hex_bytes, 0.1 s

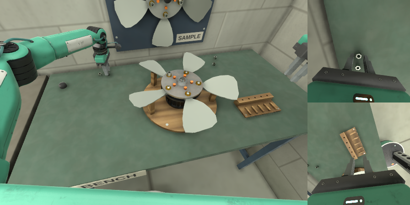R 497 325 399, -1 100 0, -3 0 -100, 26. L -272 515 670, 0 100 0, 0 0 -100, 31. Base. Head 3 50. Camera 532, 0 77 64, 100 0 0

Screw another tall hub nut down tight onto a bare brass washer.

800800800800800800C337FE8028167FE7FF814B8D800800800800800
